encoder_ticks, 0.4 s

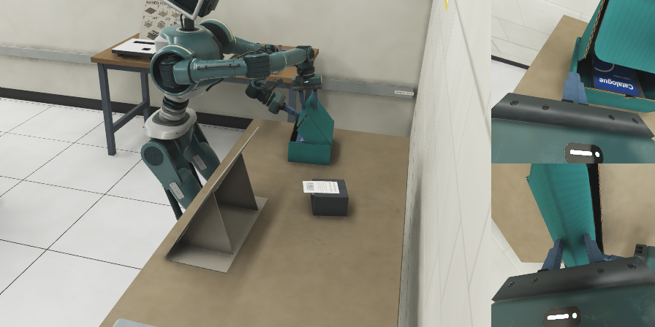R joints 100 6 -99 78 -87 81 -21, 503 39 990, 17 1 -99, -98 -5 -17, 40. L joints 63 46 -104 133 -10 -91 102, 436 158 900, 89 6 -46, 6 -100 0, 0. Torso joints 393. Base. Camera 749 -1937 1757, -22 86 -46, 97 25 1
3187,2111,923,2939,1053,2971,1815,40,2760,2576,866,3563,1939,1015,3208,0,393,0,0,2048

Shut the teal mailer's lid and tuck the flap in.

3188,2137,877,3077,936,2903,1949,36,2758,2576,864,3558,1946,1021,3208,0,392,0,0,2048
